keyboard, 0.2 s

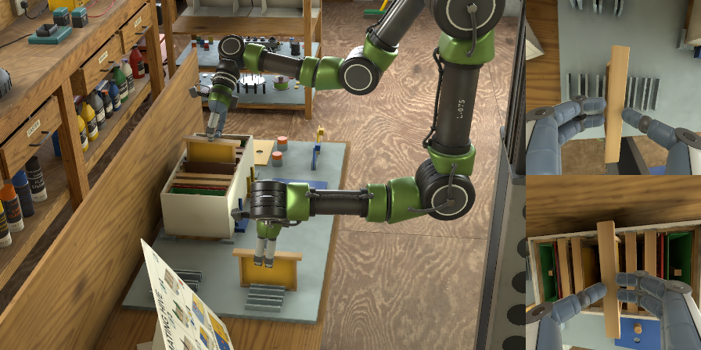R -172 895 1775, -26 96 -13, 12 16 98, 10, tips 0 -17 128, 12 11 130, -12 11 131. L -31 986 1372, -11 98 17, 19 -15 97, 19, tips 0 19 129, 12 -17 130, -12 -18 130. Base. Camera 1089, -2 49 87, 100 4 0

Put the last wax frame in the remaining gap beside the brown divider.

R> a1 f21 x10 L> d1
